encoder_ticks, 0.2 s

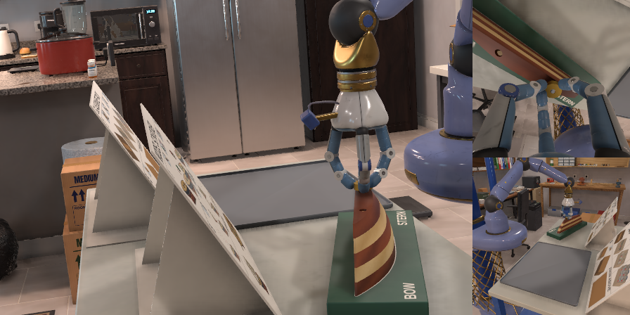R joints -75 43 -48 90 35 63 121, 431 347 129, 0 0 -100, -23 -97 0, 20, tips 0 -16 144, 17 12 144, -12 -11 138. Torso joints 533. Base. Camera 780 1427 441, -14 -97 -22, -98 16 -9
1197,2538,1503,3072,2444,2764,3427,20,0,-16,144,17,12,144,-12,-11,138,533,0,0,2048

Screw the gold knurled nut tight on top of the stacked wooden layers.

1196,2534,1501,3079,2443,2764,3427,4,0,-11,142,9,8,140,-11,-8,139,533,0,0,2048
